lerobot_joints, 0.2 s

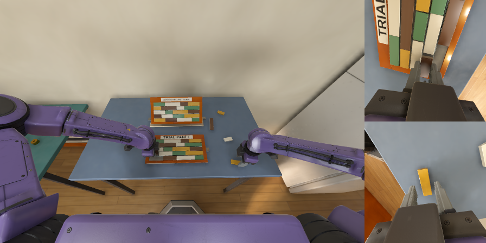R joints 128 75 26 131 -79 -76 -7, 359 -303 46, 0 0 -100, 99 -15 0, 40. L joints 117 38 40 126 -85 -59 13, 404 156 45, 15 0 -99, -99 -2 -15, 22. Torso joints 815. Base. Head 0 52. Camera 125 0 665, 62 0 -78, 0 -100 0
{"right_j1.pos": 128.5, "right_j2.pos": 74.8, "right_j3.pos": 26.3, "right_j4.pos": 130.6, "right_j5.pos": -79.1, "right_j6.pos": -75.8, "right_j7.pos": -7.0, "right_grip.pos": 43, "left_j1.pos": 116.6, "left_j2.pos": 37.7, "left_j3.pos": 40.2, "left_j4.pos": 125.9, "left_j5.pos": -85.5, "left_j6.pos": -59.5, "left_j7.pos": 13.0, "left_grip.pos": 23, "t1.pos": 815.3, "forward.pos": 0.0, "left.pos": 0.0, "turn_left.pos": 0.0, "pan.pos": 0.0, "tilt.pos": 51.7}

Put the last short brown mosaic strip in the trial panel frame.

{"right_j1.pos": 124.8, "right_j2.pos": 72.4, "right_j3.pos": 26.3, "right_j4.pos": 129.0, "right_j5.pos": -82.1, "right_j6.pos": -71.3, "right_j7.pos": -7.3, "right_grip.pos": 43, "left_j1.pos": 114.4, "left_j2.pos": 36.5, "left_j3.pos": 39.7, "left_j4.pos": 124.6, "left_j5.pos": -88.0, "left_j6.pos": -58.1, "left_j7.pos": 14.0, "left_grip.pos": 15, "t1.pos": 815.4, "forward.pos": 0.1, "left.pos": 0.0, "turn_left.pos": 0.0, "pan.pos": 0.0, "tilt.pos": 51.7}
